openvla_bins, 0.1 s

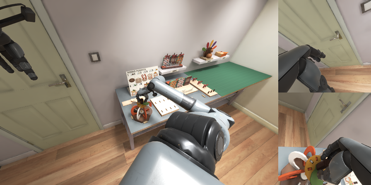R 25 65 748, 2 75 66, -95 -19 24, 28, tips 17 25 123, 26 69 125, 6 69 125, -13 40 66. L -389 -74 324, 0 76 65, 81 38 -44, 96, tips 17 13 122, 29 -106 123, 6 -107 125, -18 -107 121. Camera 726, 0 -76 -65

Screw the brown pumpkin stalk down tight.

128 128 128 128 97 101 74 128 128 128 128 128 128 128 128 128 128 128 128 128 128 128 128 128 128 255 128 128 128 128 128 128 128 128 128 128 128 128
